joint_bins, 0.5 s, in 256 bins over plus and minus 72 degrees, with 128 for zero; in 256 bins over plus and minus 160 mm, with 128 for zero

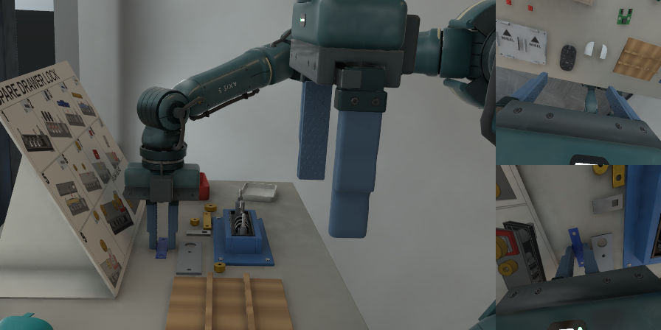R joints 88 20 -107 61 -83 74 -51, 581 -148 13, -1 0 -100, -100 -1 1, 18. L joints -30 128 35 99 121 -84 28, 438 342 253, 0 0 -100, 0 -100 0, 110. Torso joints 345. Base. Camera 521 709 360, -8 -97 -25, -100 7 5

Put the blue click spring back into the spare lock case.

135 131 130 134 130 134 130 34 128 128 128 128 128 128 128 255 128 128 128 128
